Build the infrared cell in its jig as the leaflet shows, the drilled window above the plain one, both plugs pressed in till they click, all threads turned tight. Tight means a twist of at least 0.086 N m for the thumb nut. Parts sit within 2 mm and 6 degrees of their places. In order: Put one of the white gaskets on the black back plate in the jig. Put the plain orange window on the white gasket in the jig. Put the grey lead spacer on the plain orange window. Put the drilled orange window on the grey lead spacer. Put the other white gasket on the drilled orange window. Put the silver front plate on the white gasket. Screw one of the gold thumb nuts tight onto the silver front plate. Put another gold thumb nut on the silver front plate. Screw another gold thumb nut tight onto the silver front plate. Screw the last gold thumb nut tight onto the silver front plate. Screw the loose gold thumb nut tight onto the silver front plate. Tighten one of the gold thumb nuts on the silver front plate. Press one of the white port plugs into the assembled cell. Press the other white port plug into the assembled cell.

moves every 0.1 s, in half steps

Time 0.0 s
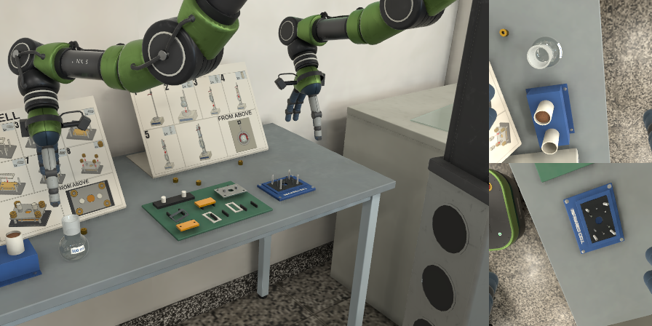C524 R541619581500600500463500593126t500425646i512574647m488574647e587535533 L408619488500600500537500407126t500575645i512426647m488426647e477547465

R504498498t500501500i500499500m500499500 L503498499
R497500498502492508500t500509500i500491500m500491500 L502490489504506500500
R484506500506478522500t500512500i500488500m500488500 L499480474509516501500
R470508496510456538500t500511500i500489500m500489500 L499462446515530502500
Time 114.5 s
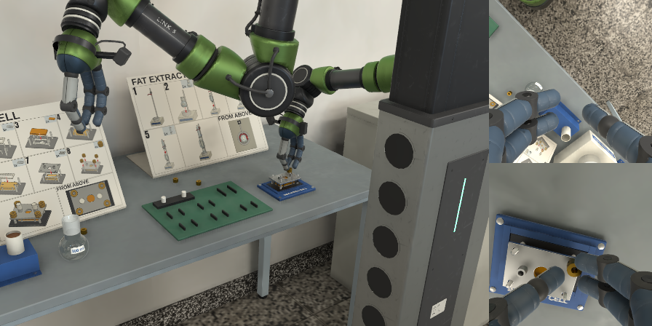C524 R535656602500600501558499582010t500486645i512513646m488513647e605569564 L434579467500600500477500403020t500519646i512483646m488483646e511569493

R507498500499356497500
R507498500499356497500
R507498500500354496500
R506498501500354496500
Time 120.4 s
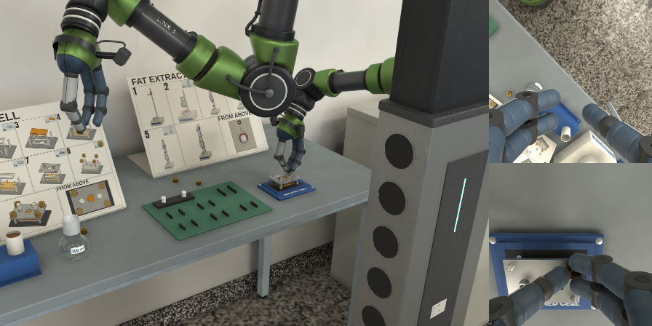C524 R535657602501600500582499557000t500491645i512508646m488506646e608569561 L434579467500600500477500403020t500519646i512483646m488483646e511569493

R502500504501644503500
R502500504501630503500
R501500503502612504500
R502502501503598502500
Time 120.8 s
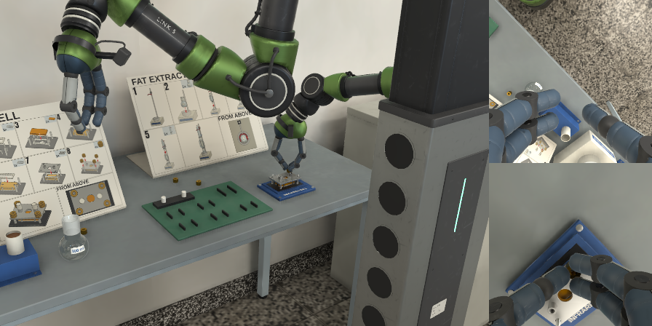C524 R535657603501600500599499486000t500491645i512508646m488506646e616569554 L434579467500600500477500403020t500519646i512483646m488483646e511569493

R502500501503572502500
R502500501501542503500
hold
hold
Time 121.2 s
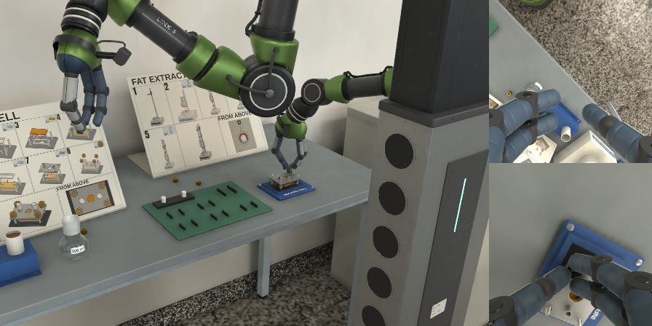C524 R535657603500600500593500462000t500492645i512508646m488506646e619569553 L434579467500600500477500403020t500519646i512483646m488483646e511569493

hold
R503498499
R503496499t500502499i500498499m500499499
R503492499t500498500i500502500m500503500
R503488499500494500500t500493501i500505501m500507501
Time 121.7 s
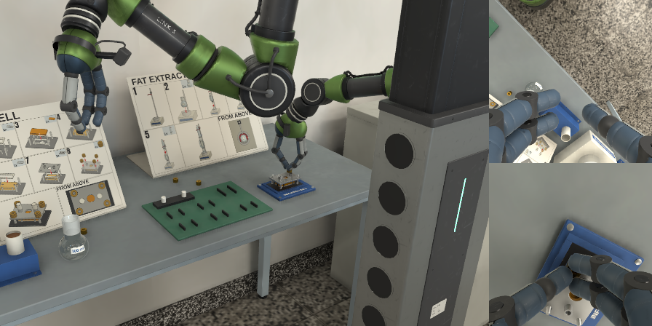C524 R535657603500600500592500462000t500493644i512507646m488506645e619569553 L434579467500600500477500403020t500519646i512483646m488483646e511569493

R503490499500470500500i500506501m500508501
R502494497500442500500t500495501i500505501m500506501
R499498497500420500500
R499498497500398500500
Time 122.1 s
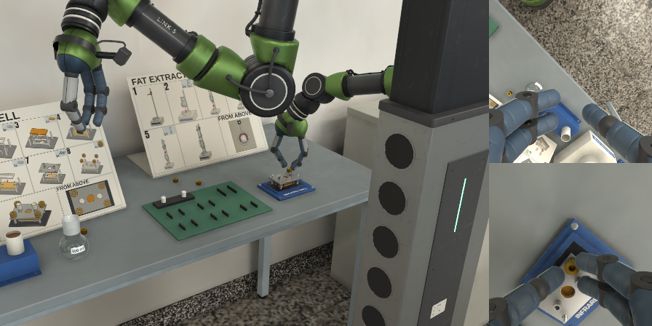C524 R535656602501600500599499488010t500486645i512513647m488513646e618569553 L434579467500600500477500403020t500519646i512483646m488483646e511569493

R499498497500378500500
R501498498499364502500
R501498498499356502500
R502498497497356501500
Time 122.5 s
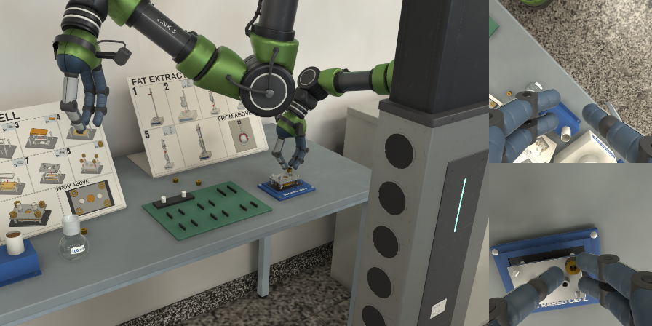C524 R535656602501600501586499550011t500486645i512513647m488513646e610569559 L434579467500600500477500403020t500519646i512483646m488483646e511569493

R504498498497354501500
R505498499498356499500
R505498499499356497500
R507498500499356497500
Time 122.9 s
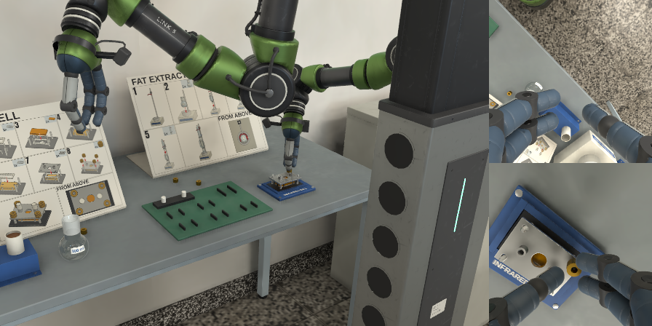C524 R535656602499600501508499600011t500486645i512513647m488514646e600568568 L434579467500600500477500403020t500519646i512483646m488483646e511569493

R507498500499354497500
R506498501500354496500
R505498503500356496500
R505498503500356496500
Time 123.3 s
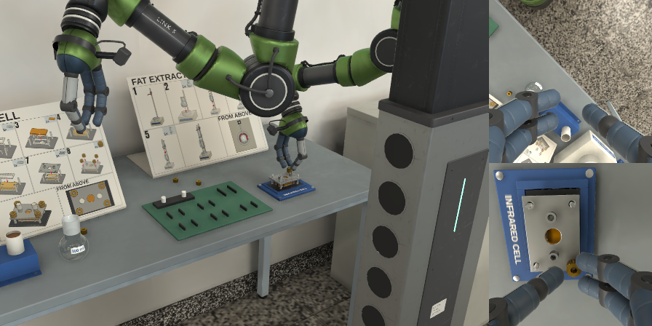C524 R536656602499600500430499571011t500486645i512513647m488514646e591566571 L434579467500600500477500403020t500519646i512483646m488483646e511569493

R505498503501356498500
R505498503501356498500
R503498502501356498500
R503500502501356498500
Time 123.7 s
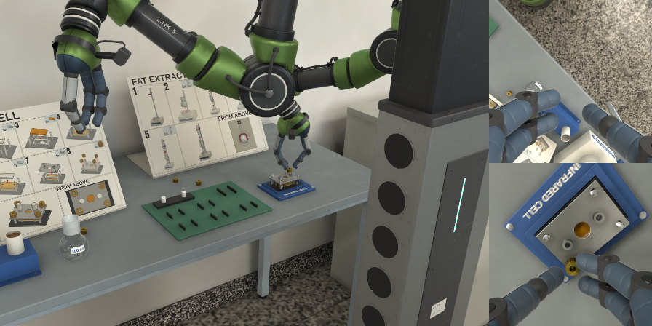C524 R536656603499600500400499494011t500486645i512513647m488514646e591567567 L434579467500600500477500403020t500519646i512483646m488483646e511569493

R501498503501354498500
R502498504503354499500
R501498503502356501500
R500500500502356501500
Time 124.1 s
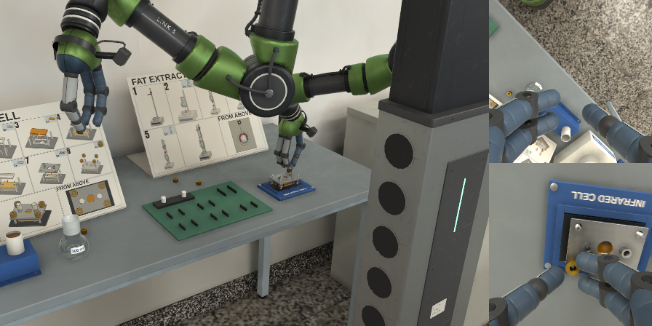C524 R536656603500600499440500420011t500486645i512513647m488514646e601569562 L434579467500600500477500403020t500519646i512483646m488483646e511569493

R500500500502356501500
R498500499502356501500
R498498499501356503500
R498498499501370503500
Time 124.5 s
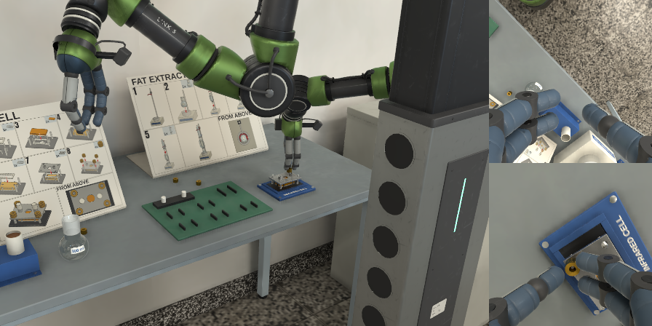C524 R535656603502600499521499402011t500486645i512513647m488514646e613569557 L434579467500600500477500403020t500519646i512483646m488483646e511569493

R498498499500388504500
R498498499500404504500
R500502500500428504500
R499508502501458503500i500499500
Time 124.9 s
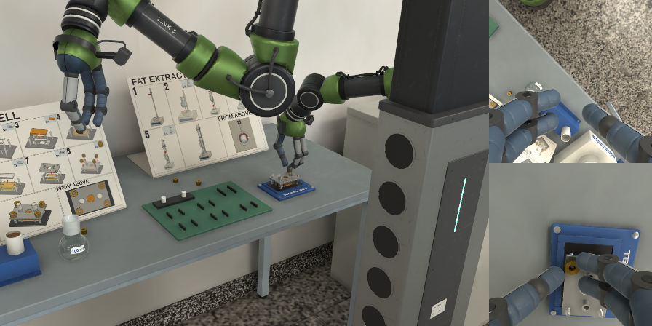C524 R535656603501600500573499432011t500486645i512513647m488514646e619569554 L434579467500600500477500403020t500519646i512483646m488483646e511569493

R502510501501482503500t500504500i500495500m500496500
R503508499
R503504499t500505500i500494500m500495500
R503502499t500505500i500494500m500495500
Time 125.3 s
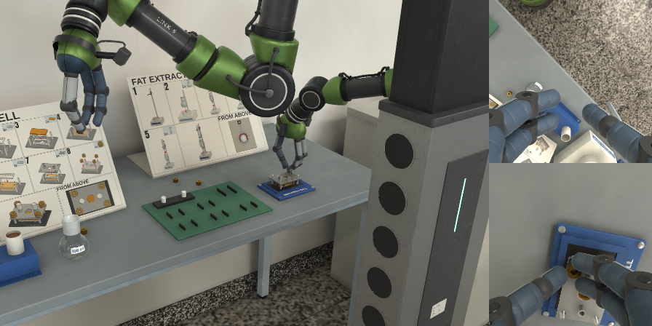C524 R535657603500600500579500438003t500489645i512509647m488510646e619569554 L434579467500600500477500403020t500519646i512483646m488483646e511569493

Rt500502500m500495500
Rt500499500m500495500
Rt500503499i500496498m500498499
Rt500506497i500495497m500497498
hold
Rt500507498i500495498m500496498
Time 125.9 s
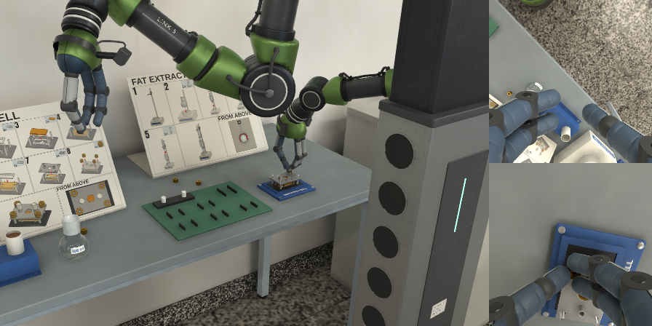C524 R535657603500600500579500438000t500491645i512506647m488508647e619569554 L434579467500600500477500403020t500519646i512483646m488483646e511569493

hold
Rt500504499
Rt500504498i500495498m500495498
hold
R501504498500508500500t500505498i500494498m500494498
R504504498498534499500
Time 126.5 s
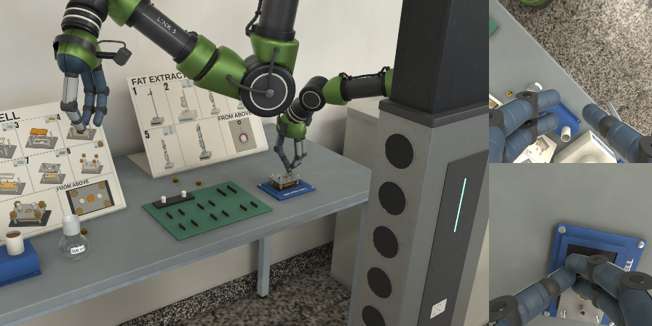C524 R535657603500600500578500437000t500496643i512505646m488507646e619569554 L434579467500600500477500403020t500519646i512483646m488483646e511569493

R504504498498560499500
R504504500500582500500
R504504500500606500500
R504504500502626501500
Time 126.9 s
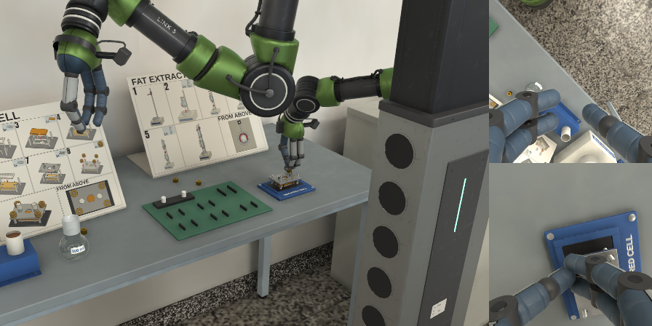C524 R535657603500600499537499407000t500495644i512503646m488506646e617569556 L434579467500600500477500403020t500519646i512483646m488483646e511569493

R504504500503640499500
R505504499503644499500
R505504499501646498500
R505504499501646498500
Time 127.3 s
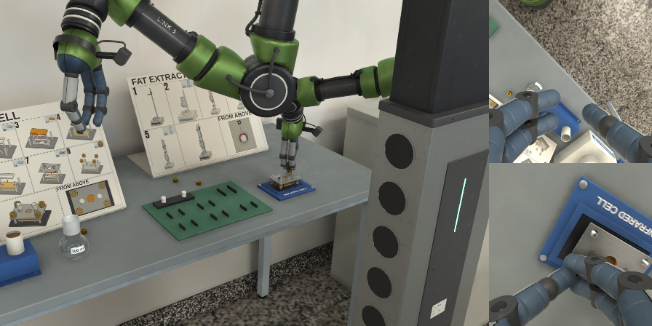C524 R536657603499600500455499411000t500495644i512503646m488506646e606569560 L434579467500600500477500403020t500519646i512483646m488483646e511569493

R505504499501646498500
R505504496501646498500
R505504496500646500500
R503504495498646499500
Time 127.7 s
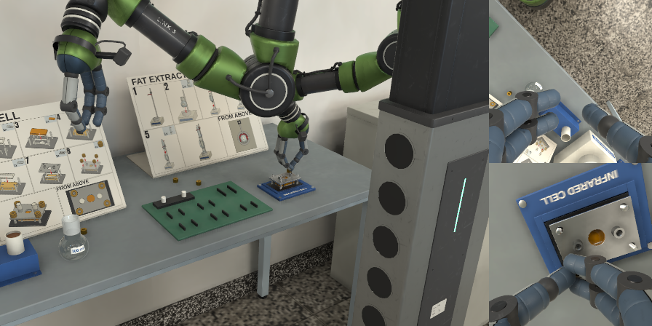C524 R536657603499600501406499465000t500496644i512503646m488505646e593567565 L434579467500600500477500403020t500519646i512483646m488483646e511569493

R503504495498646499500
R502504497498646499500
R502504497498646499500
R500504496498646499500
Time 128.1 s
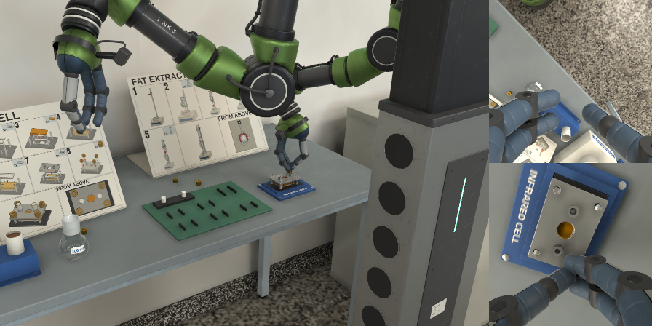C524 R536657602500600501418499557000t500496644i512503646m488505646e589566571 L434579467500600500477500403020t500519646i512483646m488483646e511569493

R499504497498646499500
R499504497500646500500
R499504497499646502500
R498504499499646502500
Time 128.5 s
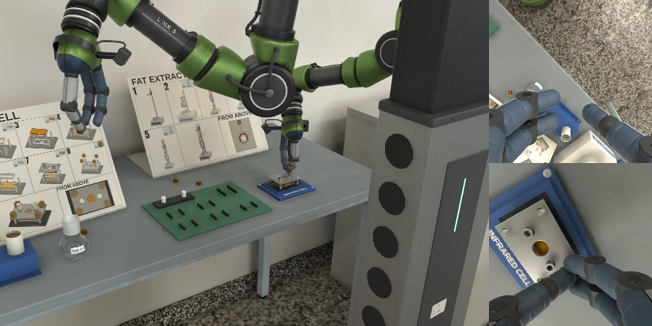C524 R535657602500600501489499599000t500496643i512503646m488505646e595567570 L434579467500600500477500403020t500519646i512483646m488483646e511569493

R500504500499646502500
R499504502499646502500i500496498
R499504502499646502500
R501504503499646502500
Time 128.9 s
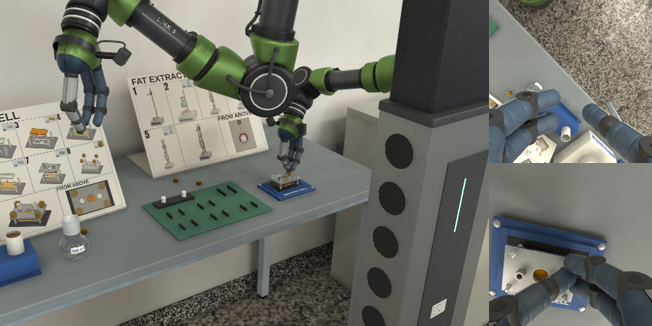C524 R535657602501600501560499580000t500496643i512503646m488505646e605569563 L434579467500600500477500403020t500519646i512483646m488483646e511569493

R501504503502646501500
R502504504502646501500
R502504504501630503500
R505504503501612503500
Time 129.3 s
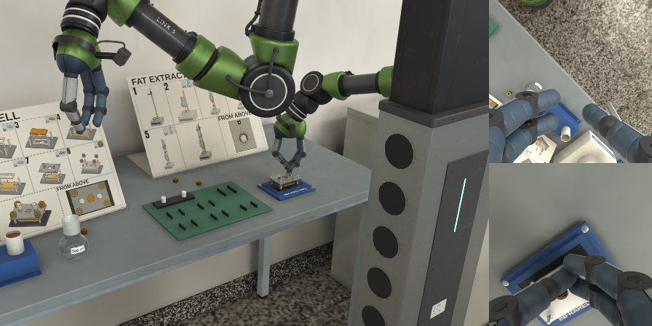C524 R535657602501600500600499500000t500496643i512503646m488505646e615569555 L434579467500600500477500403020t500519646i512483646m488483646e511569493

R503504502501598503500
R503502502502572501500
hold
R503502499502516501500
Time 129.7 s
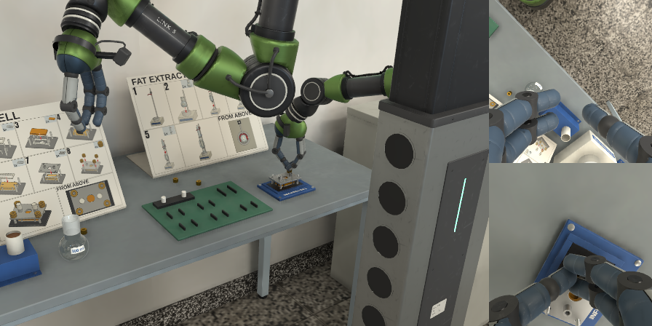C524 R535657603501600500593499463000t500497643i512503646m488505646e618569553 L434579467500600500477500403020t500519646i512483646m488483646e511569493

Rt500504498m500496498
hold
hold
R503500499
R503496499t500499500i500500499m500500499
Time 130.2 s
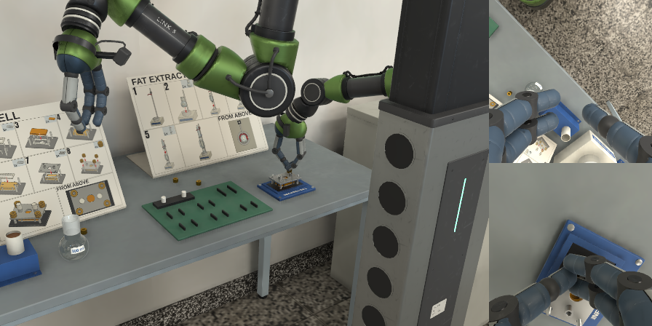C524 R535657603500600500592500462000t500497643i512503646m488504645e619569553 L434579467500600500477500403020t500519646i512483646m488483646e511569493

R503492499t500493502i500507501m500506501
R503488499500496500500t500489502i500510501m500509501
R504490498500470500500i500509501
R502494497500442500500
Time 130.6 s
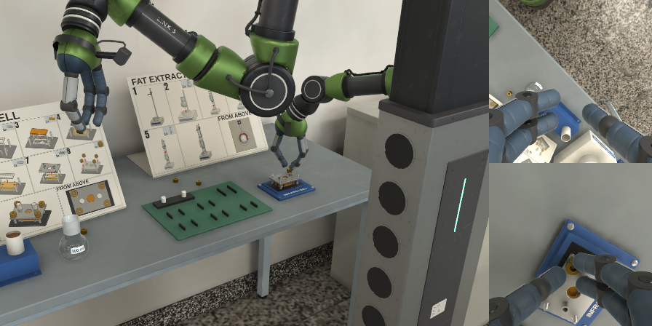C524 R535656603501600500594499466007t500488645i512511646m488512646e619569553 L434579467500600500477500403020t500519646i512483646m488483646e511569493

R501496498500420500500
R499498497500398500500
R499500497499378502500
R499498497499362502500
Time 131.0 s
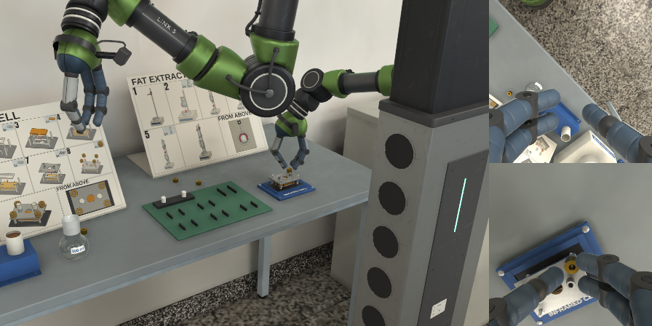C524 R535656602502600501598498521011t500485645i512513647m488513646e615569555 L434579467500600500477500403020t500519646i512483646m488483646e511569493

R501498498497356501500
R502498497497356501500
R504498498497356501500
R505498499498356499500
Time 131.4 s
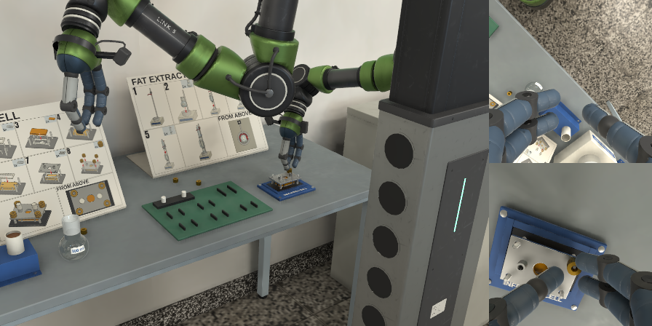C524 R535656602500600501549499587011t500485645i512513647m488513646e605569564 L434579467500600500477500403020t500519646i512483646m488483646e511569493

R507498500499354497500
R507498500499354497500
R507498500499356497500
R506498501500356496500
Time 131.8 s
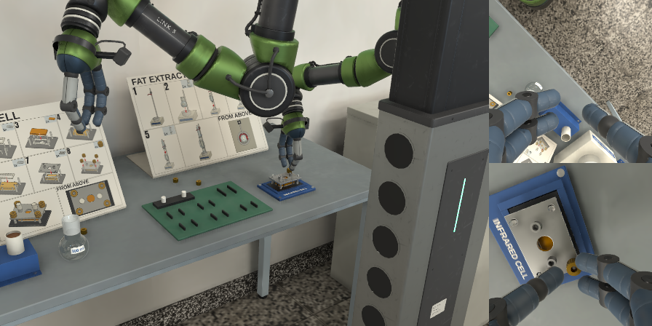C524 R536656602498600500456499590011t500485645i512513647m488513646e595567570 L434579467500600500477500403020t500519646i512483646m488483646e511569493

R506498501500356496500
R505498503500356496500
R505498503501356498500
R505498503501356498500
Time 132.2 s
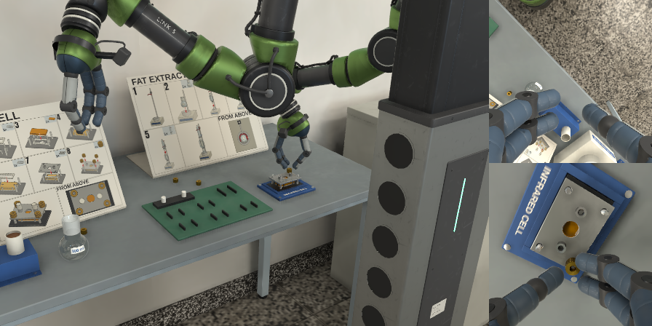C524 R536655602499600500403499525011t500485645i512513647m488513646e590566570 L434579467500600500477500403020t500519646i512483646m488483646e511569493

R503498502501356498500
R502500504501354498500
R501500503501354498500
R501500503501356498500
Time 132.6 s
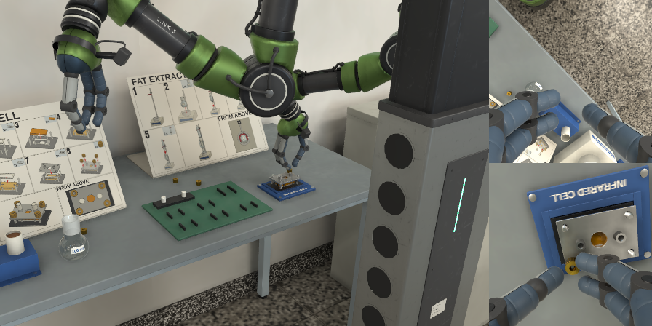C524 R536656603500600499418500443011t500485645i512513647m488514646e595568565 L434579467500600500477500403020t500519646i512483646m488483646e511569493

R501498503502356501500
R499498502502356501500
R500498500502356501500
R498500499501356503500
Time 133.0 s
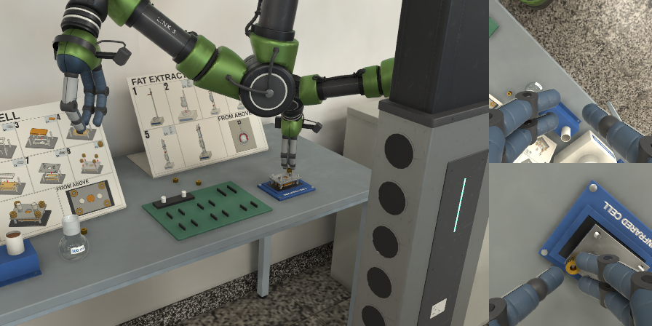C524 R536655603501600499479500402011t500485645i512513647m488514646e607569559 L434579467500600500477500403020t500519646i512483646m488483646e511569493

R499500497501356503500
R498498499501370503500
R498498499500386504500
R498498499500400504500
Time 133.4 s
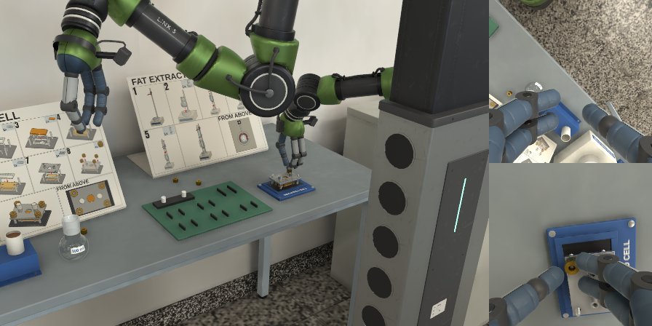C524 R535656603502600500561498420011t500485645i512513647m488514646e617569555 L434579467500600500477500403020t500519646i512483646m488483646e511569493

R500502500500428504500
R499508502502460504500t500501500i500499500m500499500
R502510501t500504500i500495500m500495500
R503510499
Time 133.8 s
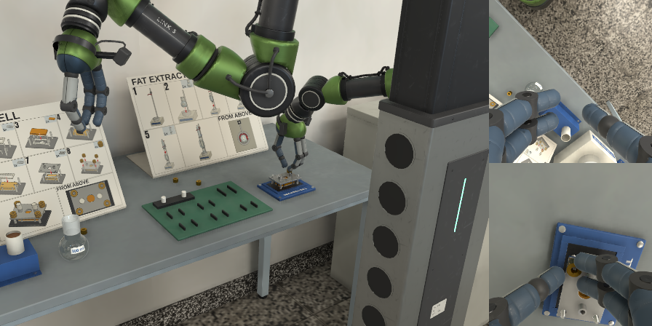C524 R535657603501600501578500438007t500487645i512511647m488511647e619569554 L434579467500600500477500403020t500519646i512483646m488483646e511569493

Rt500504500i500495500m500495500
Rt500504500i500495500m500495500
Rt500504500i500495500m500495500
Rt500501499i500499499m500499499
Rt500503498i500497498m500497498
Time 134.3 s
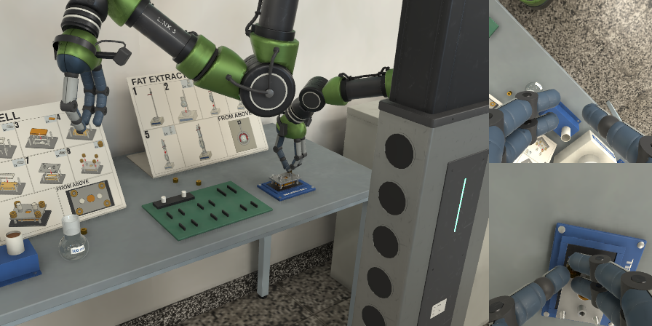C524 R535657603500600501578500438000t500491646i512507647m488507647e619569554 L434579467500600500477500403020t500519646i512483646m488483646e511569493

Rt500504498i500496498
Rt500505498m500497499
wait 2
R503500499498528499500t500503499i500495498m500497499
R504500500498558499500t500504499
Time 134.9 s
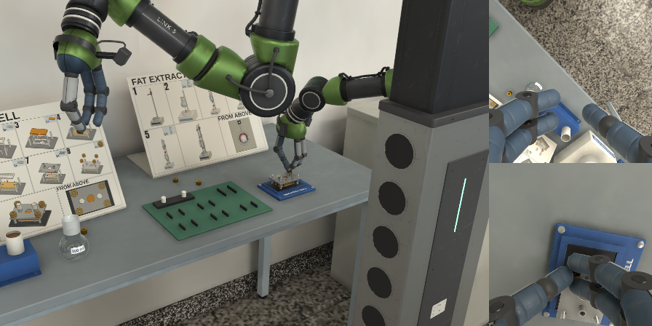C524 R535657603500600501578500437000t500494644i512506646m488505646e619569554 L434579467500600500477500403020t500519646i512483646m488483646e511569493

R504500500500582500500t500505498i500495497m500496498
R504502500502604501500i500495498
R503502502502624501500
R504502500502638501500
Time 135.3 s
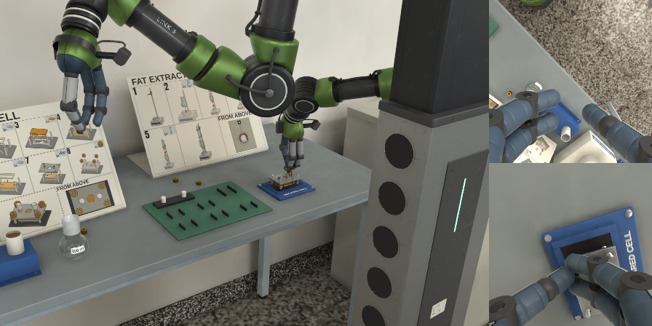C524 R535657603500600499529499404000t500495643i512504646m488505646e615569556 L434579467500600500477500403020t500519646i512483646m488483646e511569493

R506502501503644499500
R504502500503646499500
R504502500501646498500
R505502499501646498500
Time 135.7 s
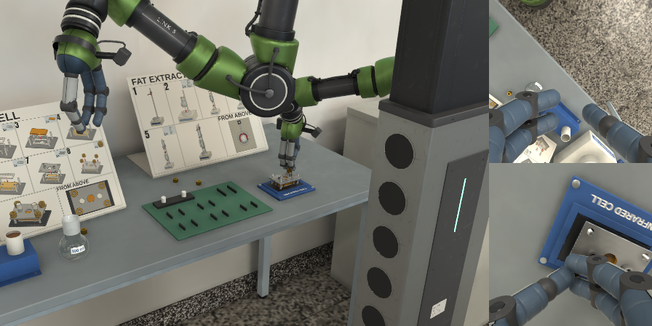C524 R536657603499600500447500415000t500495643i512504646m488505646e602569561 L434579467500600500477500403020t500519646i512483646m488483646e511569493

R505502499500646500500
R504502498500646500500
R505502496498646499500
R503502495498644499500
